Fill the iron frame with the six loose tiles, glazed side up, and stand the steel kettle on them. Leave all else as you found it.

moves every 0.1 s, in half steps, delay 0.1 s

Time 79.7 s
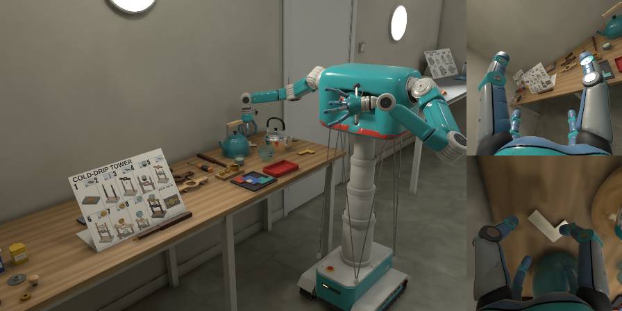C521 R519698856500600500500500400102t500442623i538500624m500557623r462500624e591637847 L596610645407514534534501594126t500573623i573500623m500427623r427500623e701641604

Ri494500500r507500500
Rt500499500i494500500r506500500
Ri495500500r505500500
hold
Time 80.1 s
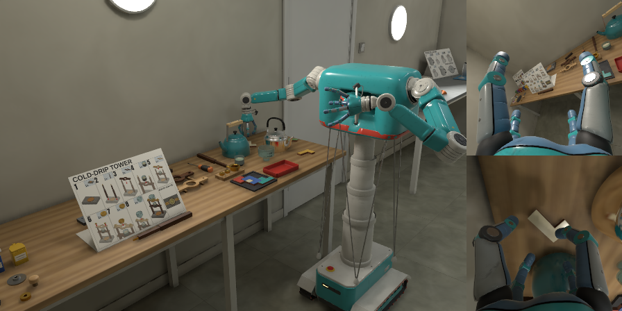C521 R519698856500600500500500400102t500442623i531500623m500557623r469500623e591637847 L596610645407514534534501594126t500573623i573500623m500427623r427500623e701641604

R500504500
R504528500500502500500e501522489
R509554501
R509562501
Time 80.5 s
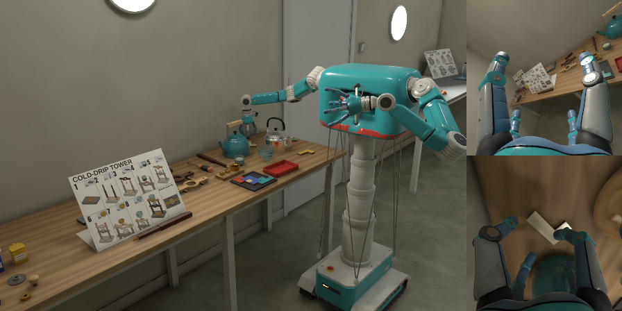C521 R520702856500600500499500400103t500441623i528500623m500557623r472500623e591639846 L596610645407514534534501594126t500573623i573500623m500427623r427500623e701641604

R507554500
R504540500
R502528501
R500516500
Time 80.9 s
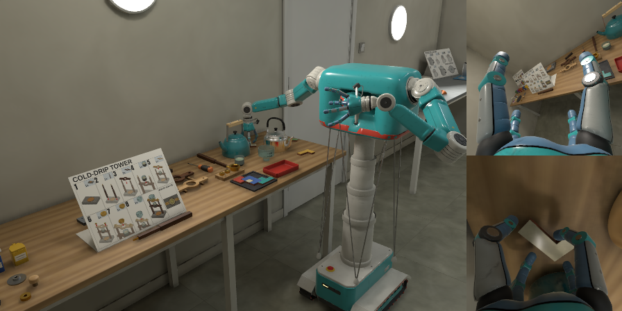C521 R521713856500600500499500400103t500441623i528500623m500557623r472500623e591644843 L596610645407514534534501594126t500573623i573500623m500427623r427500623e701641604

R500508500500502500500
R500504500
hold
hold
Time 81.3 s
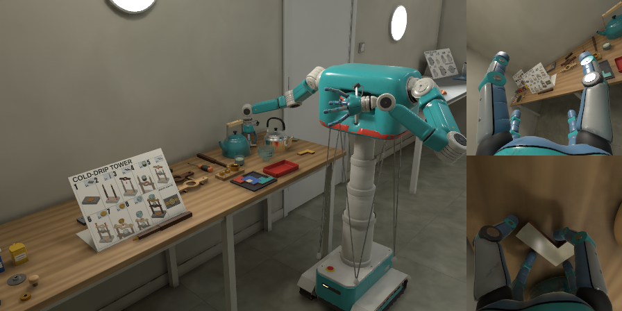C521 R521716856500600500498500400103t500441623i528500623m500557623r472500623e590645842 L596610645407514534534501594126t500573623i573500623m500427623r427500623e701641604

hold
Rt500511500i495500500m500495500r505500500
hold
Rt500510500i495500500m500495500r505500500
Rt500506500i495500500m500495500r506500500
Rt500499500i495500500m500495500r505500500
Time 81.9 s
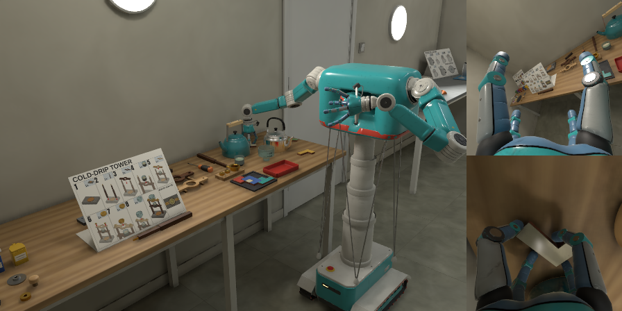C521 R521716856500600500498500400089t500451623i524500623m500553623r476500623e590645842 L596610645407514534534501594126t500573623i573500623m500427623r427500623e701641604

Ri495500500m500499500r506500500
Ri495500500r506500500
Rt500501500i499500499m500499500r502500499
Rt500508500i491500496m500489500r510500495
Rt500515498i482500490m500479498r518500490
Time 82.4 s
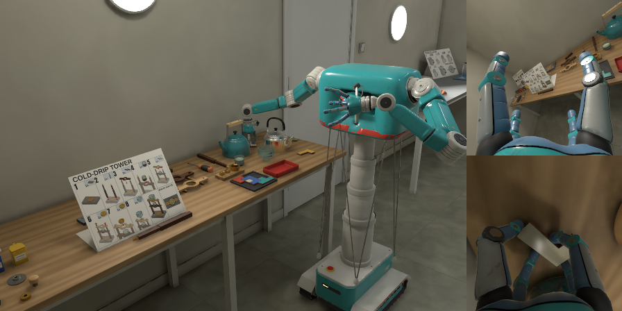C521 R521716856500600500498500400086t500452623i520500623m500551623r481500624e590645842 L596610645407514534534501594126t500573623i573500623m500427623r427500623e701641604

Rt500519497i476500487m500472496r523500486
Ri477500487r522500487
Ri478500488
Rr522500488
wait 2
R500444500
R499390502
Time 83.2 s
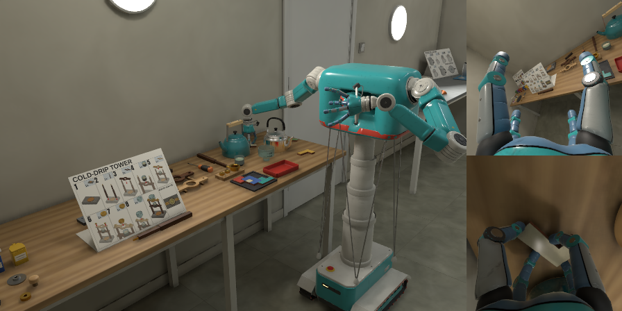C521 R521715856500600499498499400083t500454623i518500623m500550623r482500623e590645842 L596610645407514534534501594126t500573623i573500623m500427623r427500623e701641604

R501370503499496502500e518448533
R502372501e512450528
R501374503500494500500e505446524
R499374502500490500500e500446521
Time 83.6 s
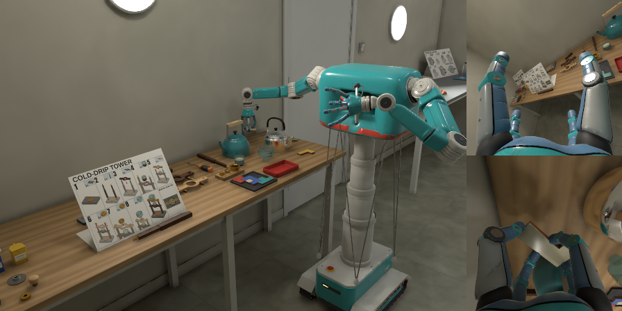C521 R521687856499600500500500400083t500454623i518500623m500550623r482500623e594635849 L596609645407514534534501594126t500573623i573500623m500427623r427500623e701641604

R495380493500490504500
R488388481503488511500
R476402461507488520500
R465418441508488530500
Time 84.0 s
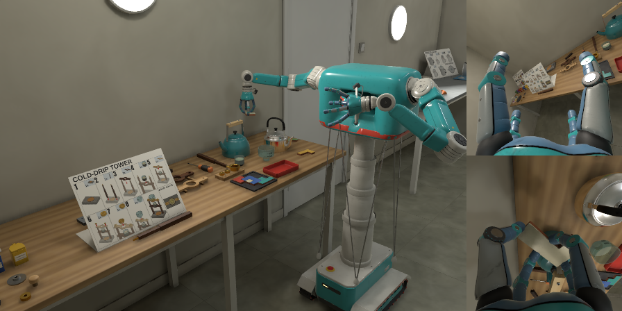C521 R519661853493600502509502400083t500454623i518500623m500550623r482500623e594624853 L596609645407514534534501594126t500573623i573500623m500427623r427500623e701641604

R451430424509488540500m500474496r521500489
R445438415512488544500
R444444408512490544500
R449450404510490538500
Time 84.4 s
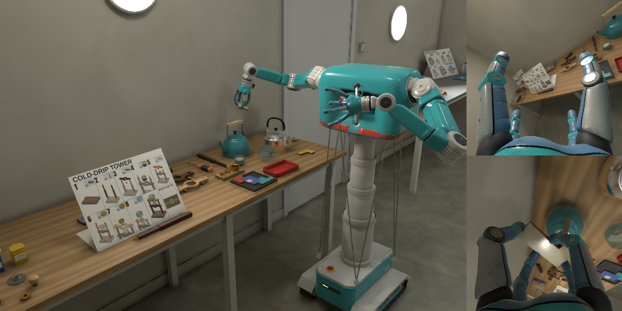C521 R508646836463593508515515402083t500454623i518500623m500550623r482500623e593623853 L596609645407514534534501594126t500573623i573500623m500427623r427500623e701641604

R455460401509488528500
R461472395506488517500
R470486388502488504500
R478496386500488493500
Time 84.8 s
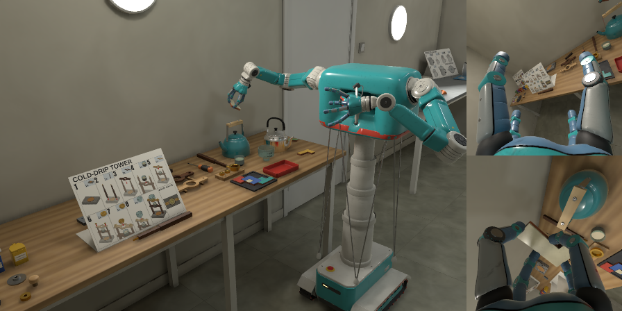C521 R499639813447584509520523405083t500454623i518500623m500550623r482500623e583621850 L596609645407514534534501594126t500573623i573500623m500427623r427500623e701641603

R482504382496488486500
R484508378496488484500
R485508376494486483500
R488508385494488483500e432414445
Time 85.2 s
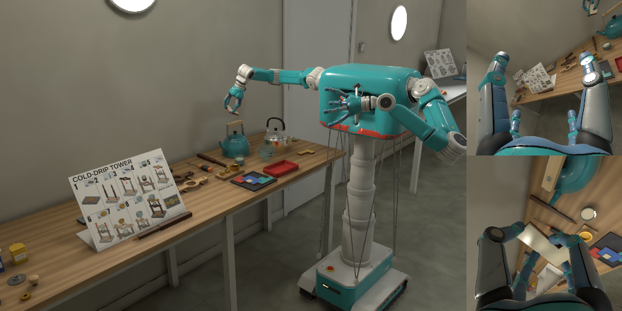C521 R495641786455589503531519407083t500454623i518500623m500550623r482500623e565611841 L596610645407514534534501594126t500573623i573500623m500427623r427500623e701641604

R492506413495490488500e452416452
R496504442495494493500e472430464
R497504457495494493500e478454469
R496504459497494494500i479501489r520501490e475492472
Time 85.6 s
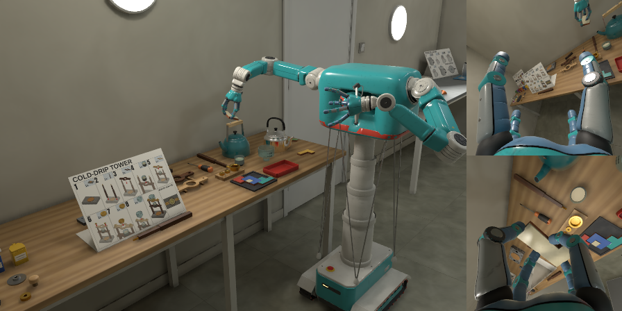C521 R494643768464593498538513409083t500454623i518500623m500550623r482500623e553594830 L596609645407514534534501594126t500573623i573500623m500427623r427500623e701641604

R496506454497494494500
R502516436498492492500
R509528415498490487500i479501489r520501489
R517538402501488487500
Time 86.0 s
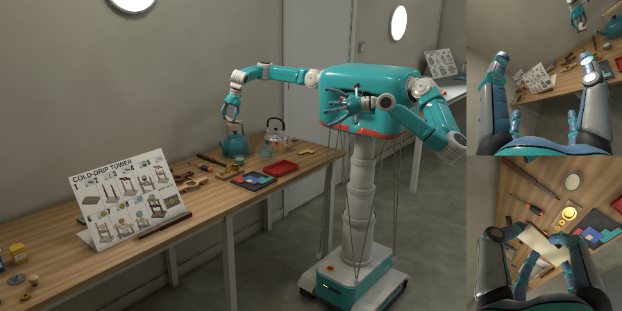C521 R494647756470595495544509411083t500454623i518500623m500550623r482500623e546599823 L596610645407514534534501594126t500573623i573500623m500427623r427500623e701641604

R525552399503488486500
R532560403503488486500
R538564406503488486500
R541568408505488487500
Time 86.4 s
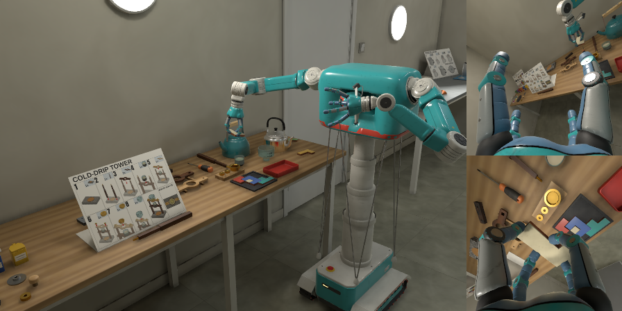C521 R500659734481598495552506415083t500454623i518500623m500550623r482500623e536616805 L596610645407514534534501594126t500573623i573500623m500427623r427500623e701641604

R542570407506488485500i479501489r520501489
R540570410503488486500i479501489r520501489
R540572414502488488500i479501489r520501489
R536578426504488489500i479501489r520501489
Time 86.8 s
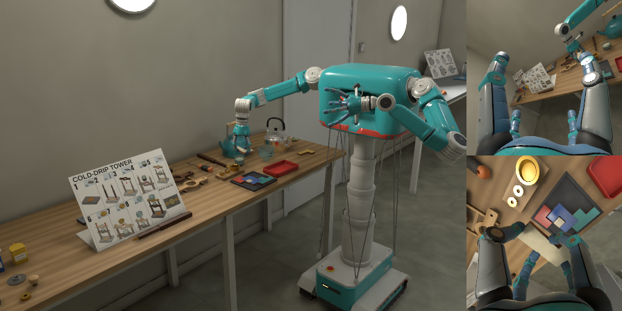C521 R509676714493600498560503420083t500454623i518500623m500550623r482500623e534629786 L596610645407514534534501594126t500573623i573500623m500427623r427500623e701641604

R530588439503490490500i479501489r520501489
R524590454501492494500i479501489r520501489
R519588471499492497500i479501489r520501489
R512570486498494499500i479501489r520501489
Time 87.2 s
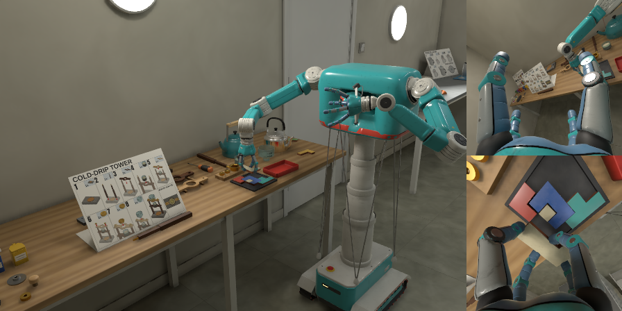C521 R515696701499600500566501425083t500454623i518500623m500550623r482500623e537638771 L596610645407514534534501594126t500573623i573500623m500427623r427500623e701641604

R506546497i479501489r520502489
R503522499i479502489r520502489
R500506500i479502489r520502489
Ri479502490r520502490
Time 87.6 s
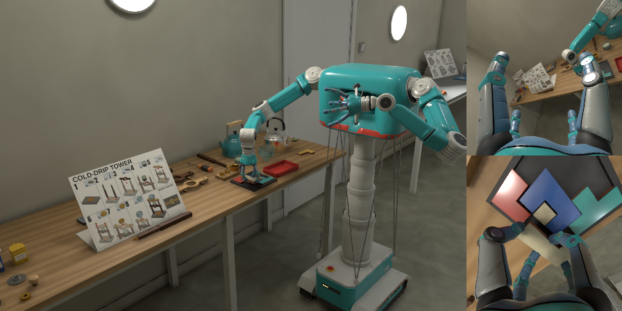C521 R516705700500600500568500426083t500454623i518500623m500550623r482500623e540643768 L596610645407514534534501594126t500573623i573500623m500427623r427500623e701641604

Ri479502490r520502490
R502496501i479502489r520502489
R502504501i479502489r520502490
R502518501500498500500i479502489r520502490
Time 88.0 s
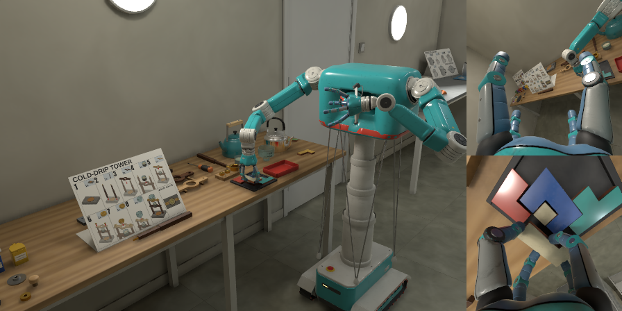C521 R516705700500600500567500426083t500454623i518500623m500550623r482500623e540643767 L596610645407514534534501594126t500573623i573500623m500427623r427500623e701641604

R502524501i479502489r520502490
R502518501i479502489r520502490
R502508501i479502489r520502490
Ri479502489r520502490
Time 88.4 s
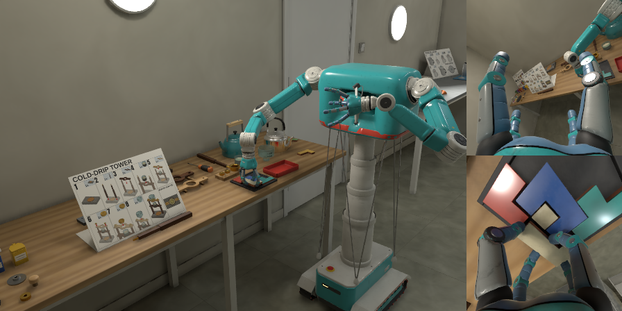C521 R516710700500600500568500427083t500454623i518500623m500550623r482500623e541645767 L596610645407514534534501594126t500573623i573500623m500427623r427500623e701641604

Ri479502489r520502490
Ri479502489r520502490
Ri479502489r520502490
Ri479502489r520502490
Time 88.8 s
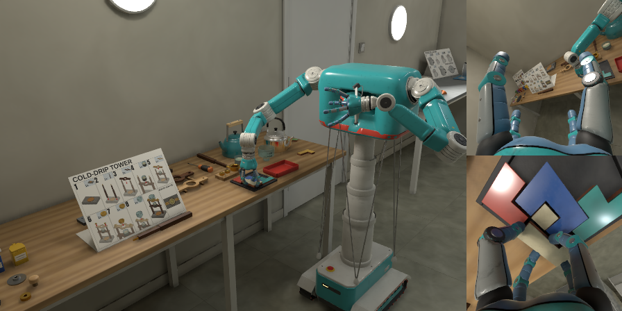C521 R516711700500600500568500427083t500454623i518500623m500550623r482500623e541645766 L596610645407514534534501594126t500573623i573500623m500427623r427500623e701641604

Ri479502489r520502490
R502500501i479502489r520502490
Ri479502489r520502490
R502502501i479502489r520502490
R500502500i479502489r520502490
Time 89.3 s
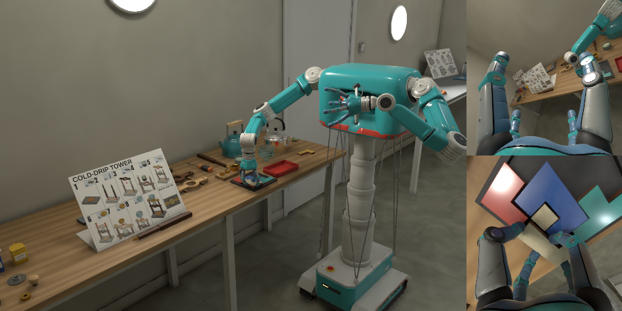C521 R516711700500600500568500427083t500454623i518500623m500550623r482500623e541645766 L596610645407514534534501594126t500573623i573500623m500427623r427500623e701641604

Ri479502489r520502490
Ri480502489r520502490
Ri480502489r520502490
Ri480502489r520502490
Ri480502489r520502490
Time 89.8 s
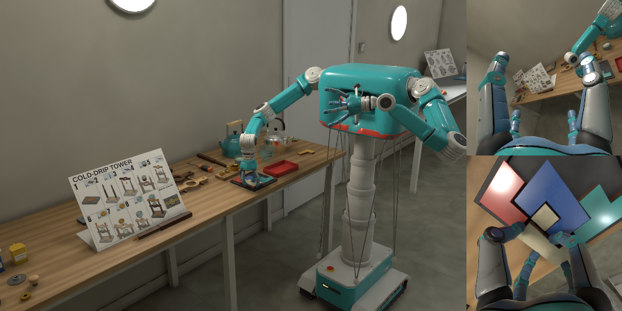C521 R516712699500600500568500427083t500454623i518500623m500550623r482500623e541645766 L596610645407514534534501594126t500573623i573500623m500427623r427500623e701641604

Rt500509499i489501495m500487499r510501495
R501496503t500499500i499500500m500500501r501500500
Rt500498500i501500500m500501500r499500500
R501496503t500497500i503500500m500502500r498500500
R502494501t500497500i504500500m500503500r497500500
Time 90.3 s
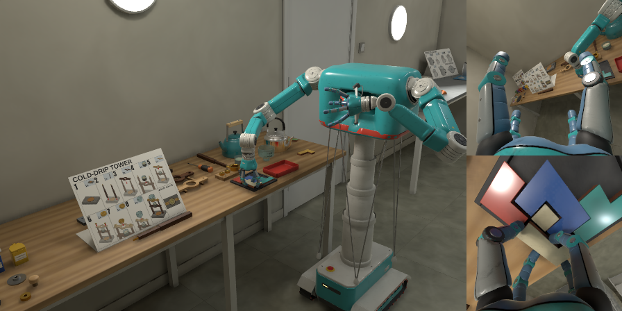C521 R516711700500600500568500427087t500451623i520500623m500552623r480500624e541645766 L596610645407514534534501594126t500573623i573500623m500427623r427500623e701641604

R502490501t500493500i513500500m500508500r488500499
R500474500t500486500i529500500m500515500r472500499
R500446500t500488500i533500500m500512500r466500500
R502432501t500495500m500505500r474500500
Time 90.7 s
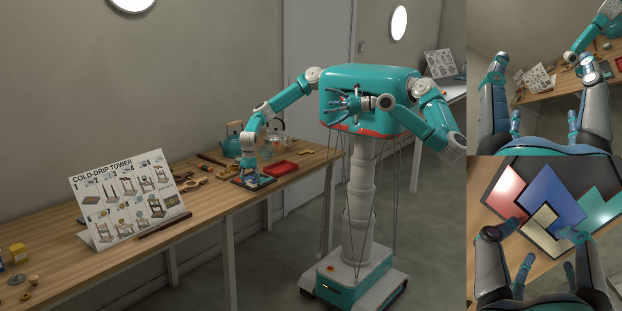C521 R516707700500600500568500427108t500441623i537500624m500562624r464500624e541644767 L596610645407514534534501594126t500573623i573500623m500427623r427500623e701641604

R502436501t500502500m500498499r486500499
R500450500t500506500m500495499
R500468500m500494499
R502482501m500494500
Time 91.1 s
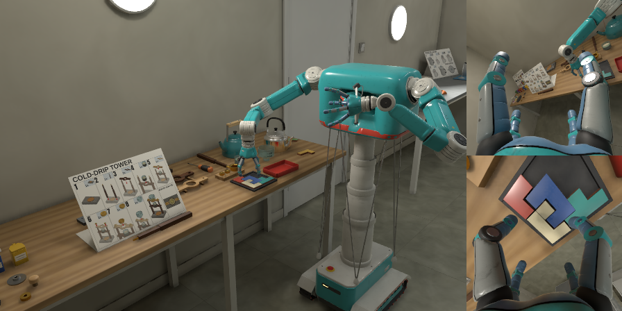C521 R516695700499600500568500427106t500442623i556500623m500561623r445500623e538639769 L596610645407514534534501594126t500573623i573500623m500427623r427500623e701641604

hold
hold
R500496500
hold
R502480497491498511500t500499500i501500500m500501500r499500500
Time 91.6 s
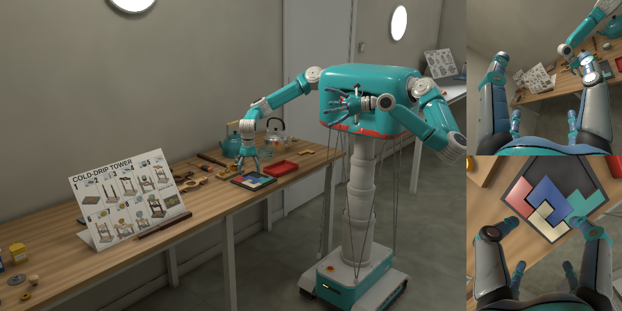C521 R516694700500600500568500427100t500443623i556500623m500557623r444500623e537638769 L596610645407514534534501594126t500573623i573500623m500427623r427500623e701641604

R503448490476496530500
R505424487464494544500
R508418486460492546500
R507424483462492543500
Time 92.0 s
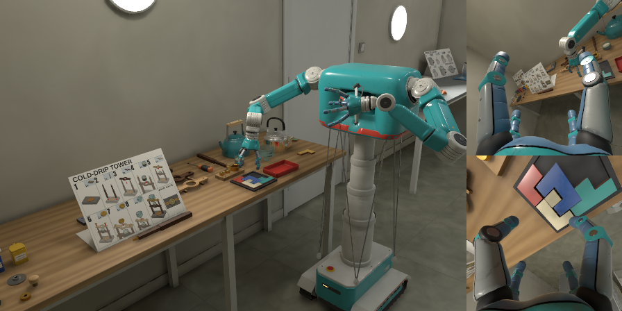C521 R516684697480597484570502429101t500443623i557500623m500557623r443500623e536637777 L596610645407514534535501594126t500573623i573500623m500427623r427500623e701641604

R504434484467494541500
R504448489475496532500
R504464493484498521500
R502480497491498511500
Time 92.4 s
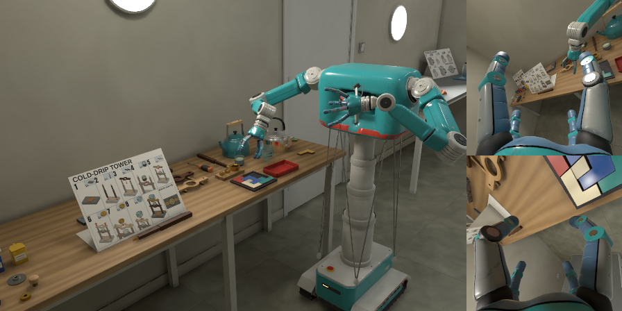C521 R517670694455580460572506431102t500442623i557500623m500557623r443500623e537636787 L596610645407514534535501594126t500573623i573500623m500427623r427500623e701641604

hold
R502496501499500502500
hold
hold
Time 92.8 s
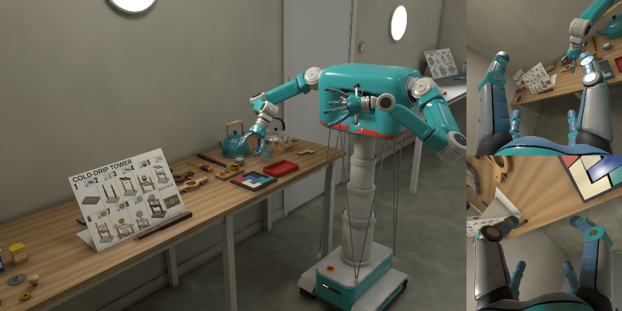C521 R517667693451576457572507431102t500442623i557500623m500557623r443500623e537636788 L596610645407514534534501594126t500573623i573500623m500427623r427500623e701641604

R500498500 B497500499
B490500499
L505496503 B481500499
B471500499
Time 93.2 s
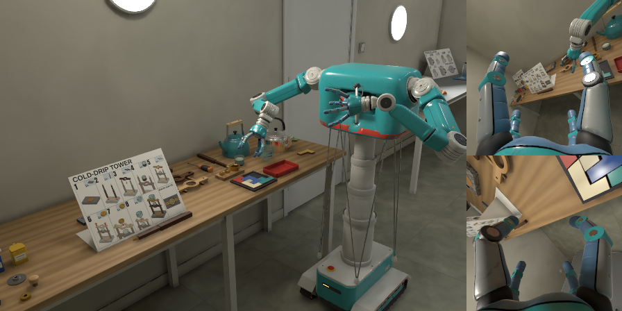C521 R518668694451576457572507431102t500442623i557500623m500557623r443500623e539636789 L597610646407514534534501594126t500573623i573500623m500427623r427500623e703641605

B462500498
B454501497
B446501497
B440501498
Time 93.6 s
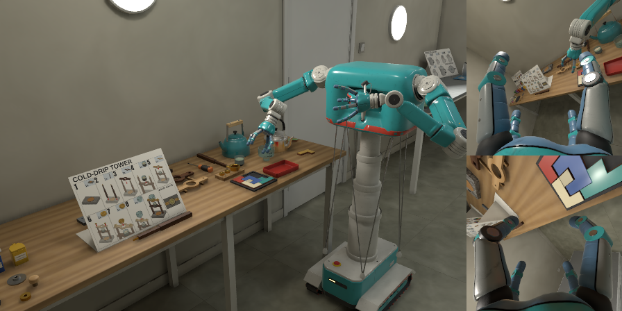C521 R530667705451576457572507431102t500442623i557500623m500557623r443500623e550636800 L610610657407514534534501594126t500573623i573500623m500427623r427500623e715641617

B437501498
B434501499
B433501499
B434501499
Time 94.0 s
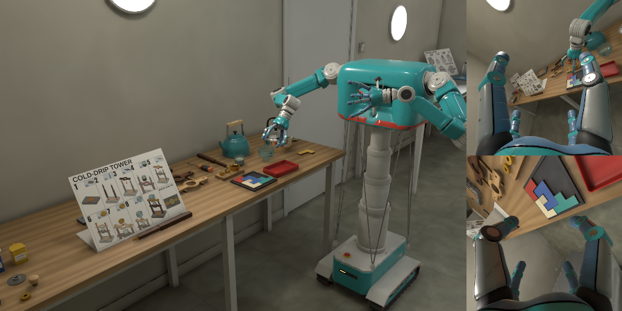C521 R550667725451576457572507431102t500442623i557500623m500557623r443500623e570636819 L629610677407514534534501594126t500573623i573500623m500427623r427500623e735641635

B437501500
B441501500
B447501501
B455500501
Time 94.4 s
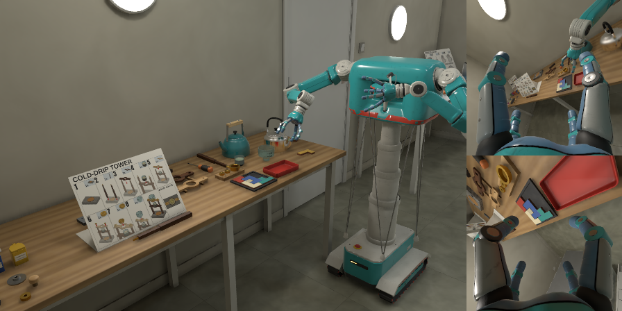C521 R570667744451576457572507431102t500442623i557500623m500557623r443500623e591636839 L650609696407514534535501594126t500573623i573500623m500427623r427500623e755641654

B464500501
B472500501
B482500501
hold
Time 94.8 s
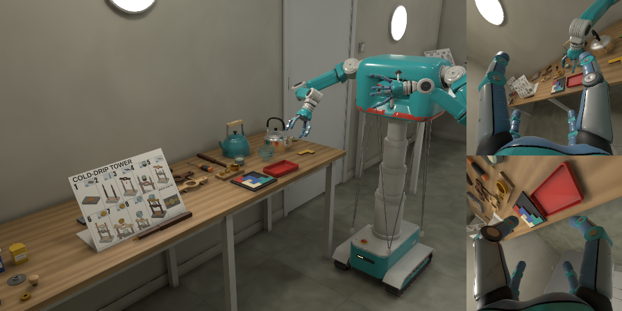C521 R582667756451576457572507431102t500442623i557500623m500557623r443500623e603636850 L662609708407514534535501594126t500573623i573500623m500427623r427500623e767641666

hold
hold
R500446500505498496500 B500500500
R502392501510496494500
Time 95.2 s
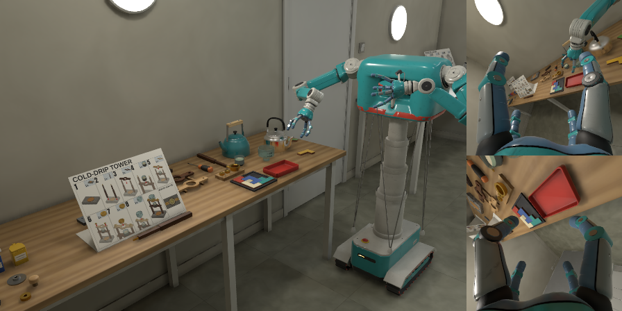C521 R583668757451576457572507431102t500442623i557500623m500557623r443500623e604636852 L663610708407514534535501594126t500573623i573500623m500427623r427500623e768641667

R502378501513494494500
R500388504512494491500e476432477
R499404518512496491500
R501424535511496493500
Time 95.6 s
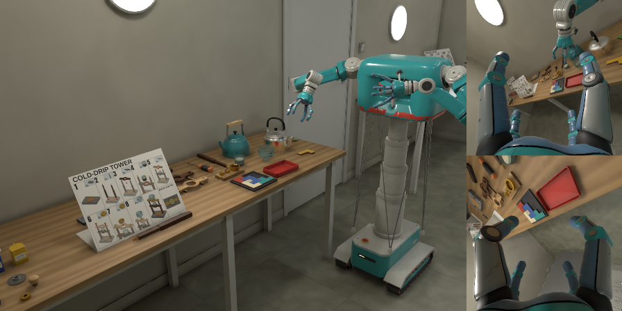C521 R583644757457582462575509435102t500442623i557500623m500557623r443500623e599623846 L663610709407514534535501594126t500573623i573500623m500427623r427500623e768641667

R500458560511494493500
R502492582512494491500
R501516599510494490500
R502528609510494490500
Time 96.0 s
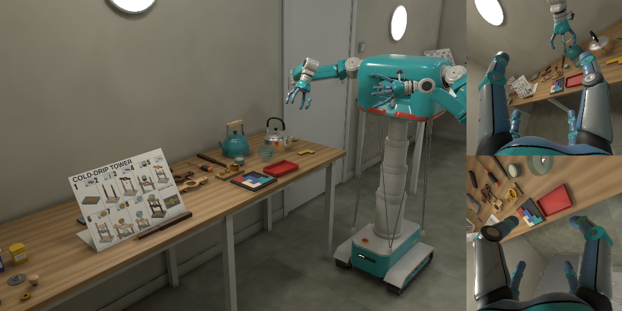C521 R584635770463587468578510439102t500442623i557500623m500557623r443500623e598614854 L663610709407514534535501594126t500573623i573500623m500427623r427500623e768641667

R502534614511494493500
R501534611511494493500
R501530595509496492500
R501524579508496493500
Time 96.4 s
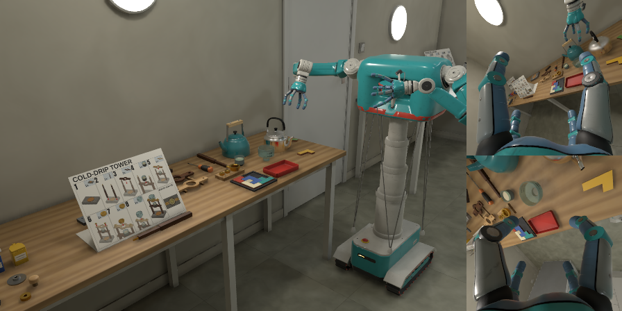C521 R584642794470592474582510443102t500442623i557500623m500557623r443500623e607608879 L663610709407514534535501594126t500573623i573500623m500427623r427500623e768641667

R500520572507496495500e549418556
R502518565505496496500e545432542
R505516556505498496500e535486536
R502518552506498494500e523542532
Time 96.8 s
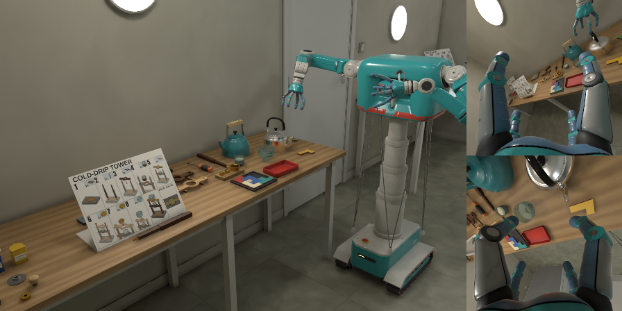C521 R584648810475594477584510447102t500442623i557500623m500557623r443500623e618593891 L663609709407514534535501594126t500573623i573500623m500427623r427500623e768641667

R500518553506498494500
R502520565507496495500
R506528591508496493500
R505536609510494490500
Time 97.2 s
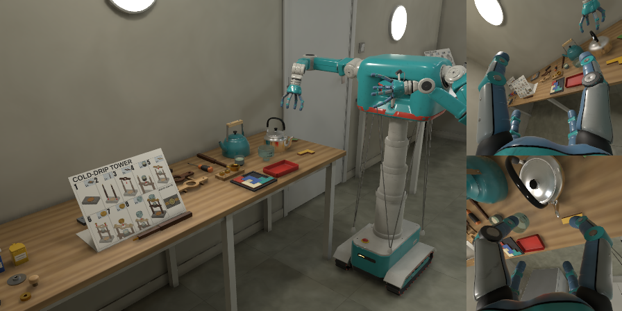C521 R584652822479596481586509449102t500442623i557500623m500557623r443500623e624603899 L663610709407514534535501594126t500573623i573500623m500427623r427500623e768640667

R503538615510494490500
R504538610512494491500
R503540608512494491500
R503546599510492490500
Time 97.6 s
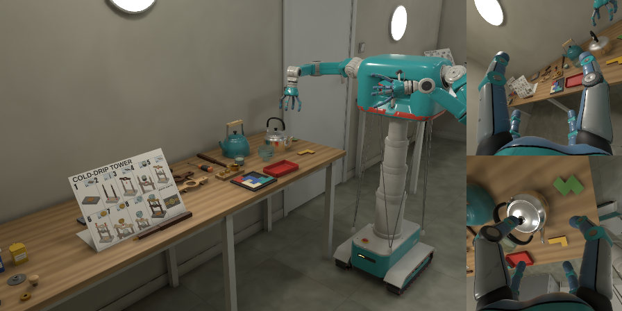C521 R585660846486598487588506454102t500442623i557500623m500557623r443500623e638614909 L663610709407514534535501594126t500573623i573500623m500427623r427500623e768641667

R505558584510492490500
R502572561510494490500
R501588538509494492500
R501594519508494493500
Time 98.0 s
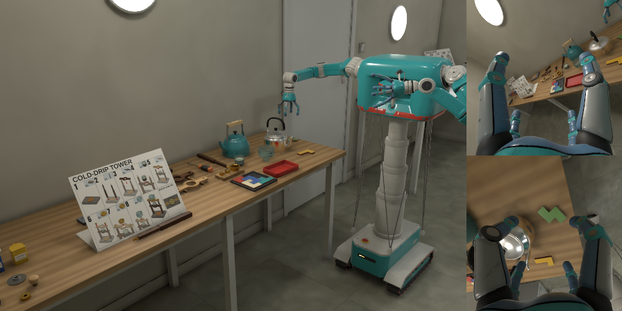C521 R585674865494600494591503459102t500442623i557500623m500557623r443500623e645617912 L663609709407514534535501594126t500573623i573500623m500427623r427500623e768640667

R500592507507496492500
R502576501506496494500
R503550499
R502526501
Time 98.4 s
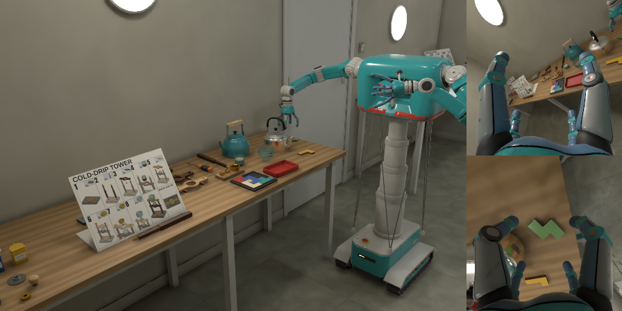C521 R585694867500600500593500462102t500442623i557500623m500557623r443500623e642623909 L663610709407514534535501594126t500573623i573500623m500427623r427500623e768641667

R500508500500500500500
hold
hold
hold
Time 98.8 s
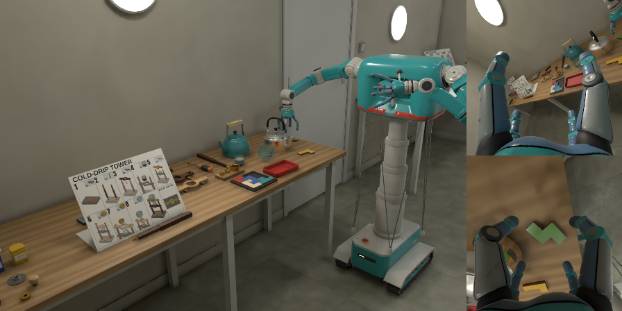C521 R585698867500600500593500463102t500442623i557500623m500557623r443500623e642625908 L663610709407514534535501594126t500573623i573500623m500427623r427500623e768640667

Rt500515501i490500501r499500500
hold
R502498501t500515501i490500501
Rt500515499i490500500
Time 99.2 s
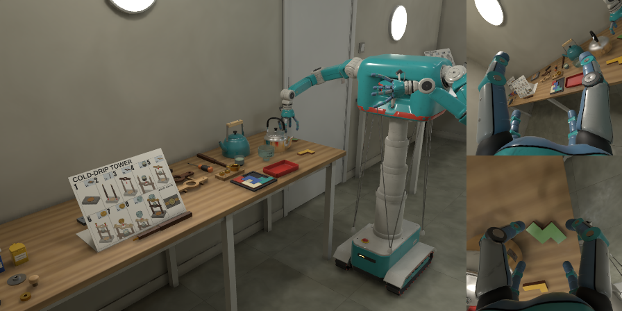C521 R585698867500600500593500463089t500455624i549500624m500557623r443500623e642625908 L663610709407514534535501594126t500573623i573500623m500427623r427500623e768641667

Rt500514499i490500500
Rt500512499i490500499
Ri491500499
Ri492500499
